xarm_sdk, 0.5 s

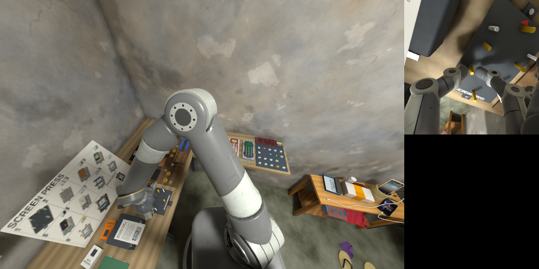R 233 414 50, 8 3 -100, 97 21 9, 11, tips 0 -18 176, 30 111 168, 0 16 179, -30 111 168. Base. Camera 19 153 831, 67 -3 -74, -5 -100 0
arm.set_servo_cartesian([232.5, 413.8, 50.1, 175.1, -0.7, 102.4])
arm.set_gripper_position(60)
arm.move_thumb(0.0, -18.0, 176.4)
arm.move_index(30.3, 110.9, 167.6)
arm.move_middle(0.0, 16.0, 178.8)
arm.move_ring(-30.3, 110.9, 167.8)
base.move(0.0, 0.0, 0.0)

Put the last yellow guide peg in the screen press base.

arm.set_servo_cartesian([232.7, 413.5, 68.3, 175.3, -0.6, 102.3])
arm.set_gripper_position(246)
arm.move_thumb(0.0, -38.4, 175.3)
arm.move_index(30.3, 125.6, 156.8)
arm.move_middle(0.0, 35.8, 178.0)
arm.move_ring(-30.3, 124.2, 157.5)
base.move(-0.1, 0.0, 0.0)
